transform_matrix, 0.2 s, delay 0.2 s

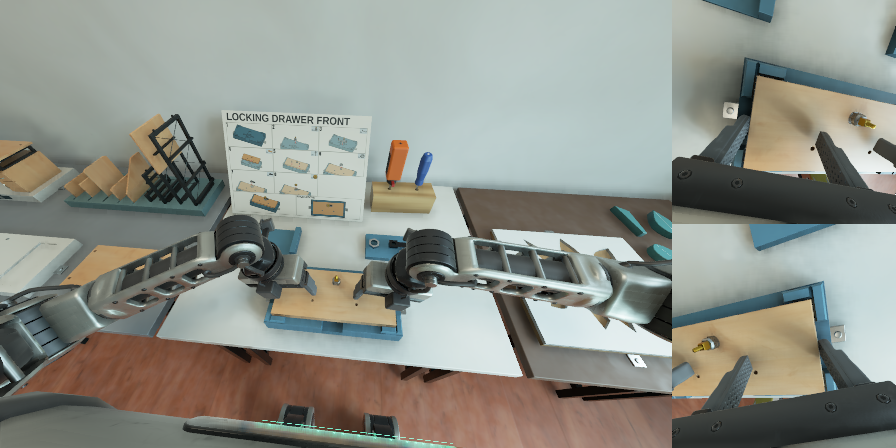R 321 -65 65, 11 21 -97, 2 -98 -20, 81. L 322 120 65, 11 -21 -97, -2 -98 21, 81. Base. Camera 117 7 532, 65 6 -76, 9 -100 0
right matrix: 0.994 0.017 0.108 0.321 -0.006 -0.979 0.205 -0.065 0.109 -0.205 -0.973 0.065; gripper: 0.081
left matrix: 0.994 -0.024 0.108 0.322 0.000 -0.977 -0.211 0.120 0.110 0.210 -0.971 0.065; gripper: 0.081
base: 0.000 0.000 0.000

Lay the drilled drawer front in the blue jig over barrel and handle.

right matrix: 0.994 0.022 0.107 0.319 -0.004 -0.972 0.236 -0.072 0.110 -0.235 -0.966 0.065; gripper: 0.080
left matrix: 0.994 -0.029 0.106 0.320 -0.003 -0.971 -0.241 0.127 0.110 0.239 -0.965 0.065; gripper: 0.080
